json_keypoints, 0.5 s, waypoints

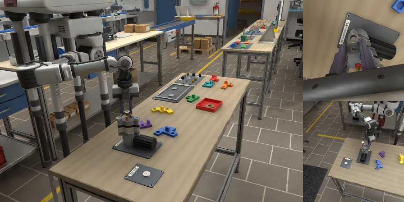R 544 -67 145, 0 -1 -100, 70 71 -1, 23. Base. Camera 1315 -788 628, -60 70 -39, 76 64 -4
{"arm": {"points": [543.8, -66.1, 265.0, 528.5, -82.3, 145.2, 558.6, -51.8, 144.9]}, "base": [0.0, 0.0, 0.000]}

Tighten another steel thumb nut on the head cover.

{"arm": {"points": [543.6, -65.7, 276.2, 523.0, -87.3, 156.4, 564.2, -46.6, 156.0]}, "base": [0.0, -0.1, 0.000]}
